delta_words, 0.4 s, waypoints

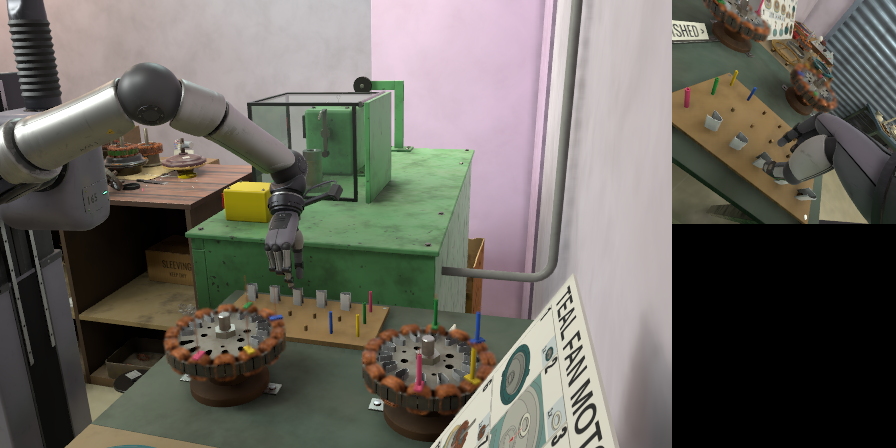R -83 396 930, 16 99 -5, -31 0 -95, 15, tips 12 20 105, 12 59 106, 6 37 62, -8 34 55. Base. Camera 449, -1 31 95, 100 3 0

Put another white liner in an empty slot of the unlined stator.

R down 8 ccw 1 close 1t500500500i500501500m500500500r500500500 B500501499
